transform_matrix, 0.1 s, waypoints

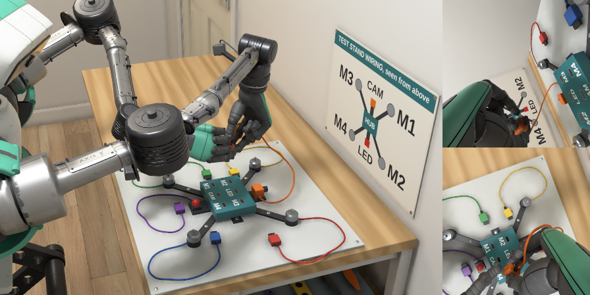R 550 21 145, -60 -30 -74, 63 40 -67, 7, tips 14 34 124, 24 56 126, 7 58 125, -10 41 57, -22 42 51. L 532 11 142, 78 45 -43, -50 87 1, 17, tips 14 -25 124, 15 -69 125, 7 -44 69, -10 -41 63, -21 -40 57. Base. Camera 211 -981 779, 26 82 -52, 95 -31 0
right matrix: -0.496 0.625 -0.603 0.550 0.867 0.400 -0.298 0.021 0.055 -0.670 -0.740 0.145; gripper: 0.007; thumb: 0.014 0.034 0.124; index: 0.024 0.056 0.126; middle: 0.007 0.058 0.125; ring: -0.010 0.041 0.057; little: -0.022 0.042 0.051
left matrix: -0.374 -0.499 0.781 0.532 -0.209 0.866 0.454 0.011 -0.903 0.007 -0.429 0.142; gripper: 0.017; thumb: 0.014 -0.025 0.124; index: 0.015 -0.069 0.125; middle: 0.007 -0.044 0.069; ring: -0.010 -0.041 0.063; little: -0.021 -0.040 0.057
base: 0.000 0.000 0.000

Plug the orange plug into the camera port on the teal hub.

right matrix: -0.503 0.628 -0.594 0.550 0.863 0.400 -0.307 0.021 0.045 -0.667 -0.743 0.144; gripper: 0.000; thumb: 0.017 0.055 0.116; index: 0.021 0.044 0.122; middle: 0.006 0.048 0.121; ring: -0.010 0.043 0.056; little: -0.021 0.041 0.051
left matrix: -0.374 -0.499 0.782 0.514 -0.211 0.867 0.452 0.002 -0.903 0.004 -0.430 0.153; index: 0.015 -0.068 0.125; middle: 0.007 -0.044 0.071; ring: -0.010 -0.041 0.065; little: -0.021 -0.040 0.059
